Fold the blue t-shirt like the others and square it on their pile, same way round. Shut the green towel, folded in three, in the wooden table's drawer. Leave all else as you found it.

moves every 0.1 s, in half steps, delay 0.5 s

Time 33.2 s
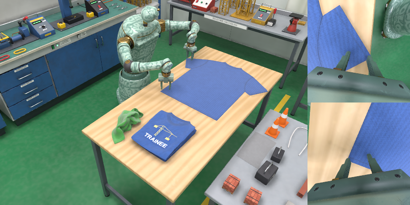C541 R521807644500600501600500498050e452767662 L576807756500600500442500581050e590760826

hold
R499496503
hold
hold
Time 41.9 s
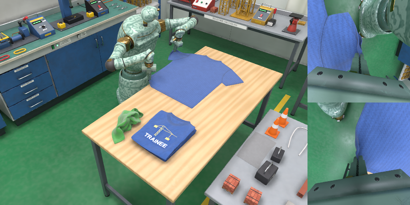C541 R488806675500600500600500500003e418764662 L543803783482597516445477580003e589752837

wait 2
R500498500500502500500 L502492499499500498500
R502496499502506499500 L504484495498498496500
R505494497503510501500 L510472490496496493500
R509492495503514501500 L516462487493494490500
R511492492503518501500 L522454481492492489500
R511490492505522502500 L526450477491490487500
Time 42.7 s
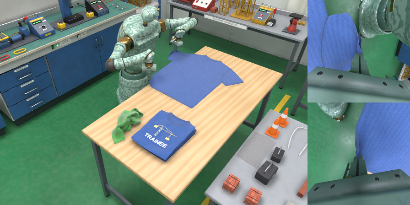C541 R488805675500600500600500499003e418764662 L544802782482597515445478580003e589752837

R511490492505522502500 L529450473490490485500
R513490491504522500500 L531454474490490485500
R513490491504522500500 L535456472490490485500
R511488492505522502500 L537456468489492488500
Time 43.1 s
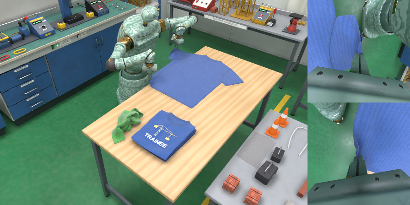C541 R490804673499600502599501490003e420763661 L547795780488599510440484579003e588747838

R511488492504524503500 L541456466489492488500
R513488491504524503500 L543460465489490488500
R513488491505522504500 L544468465488490486500e499496485
R512488489505522504500 L544476463489492488500
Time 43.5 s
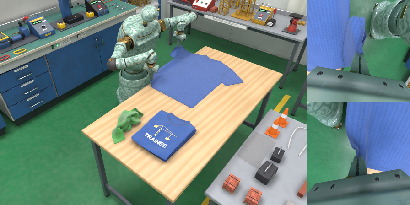C541 R493802671499600506596503474003e422761661 L554785774498600502434497575003e587740837

R512492489504522503500 L546488464493492490500
R512494489504522503500 L545494462495492496500
R514498488504522503500 L545498462497492499500
R517498486505522504500 L547500461499492498500
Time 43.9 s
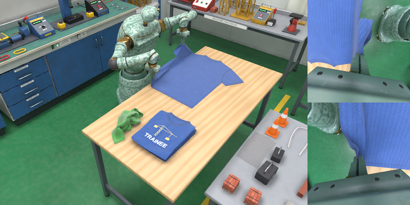C541 R496800669498599511590507456003e426759661 L564776765507600493429510569003e586737835

R517498486505522504500 L548500463499492498500
R516498484504522503500 L547498461497494499500
R516498484504522503500 L547498461498494501500
R517500486505522504500 L545500462498492501500
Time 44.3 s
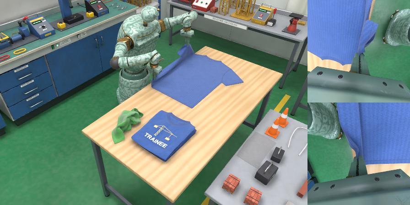C541 R499799666497599514582510444003e429758660 L572775757510599491426513566003e586738830

R516502487505522504500 L544506463500492500500
R516502487503522505500 L543510465502492504500
R514504488503522505500 L543518465502492504500
R515506490503522505500 L543528465502492504500
